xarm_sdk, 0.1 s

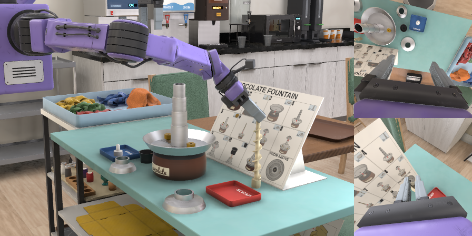R 626 -492 219, 57 -42 -71, -60 -80 0, 16. L 535 -11 462, 0 0 -100, 0 100 0, 94. Base. Camera -310 -1543 537, 51 83 -23, 85 -53 0
right.set_servo_cartesian([626.2, -492.4, 219.5, -180.0, -45.0, -36.6])
right.set_gripper_position(148)
left.set_servo_cartesian([534.7, -11.0, 462.1, -180.0, 0.0, 180.0])
left.set_gripper_position(850)
base.move(0.0, 0.0, 0.0)

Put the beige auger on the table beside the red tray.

right.set_servo_cartesian([626.0, -492.3, 217.6, -179.9, -45.1, -36.7])
right.set_gripper_position(329)
left.set_servo_cartesian([534.4, -10.8, 462.2, -179.9, 0.0, 180.0])
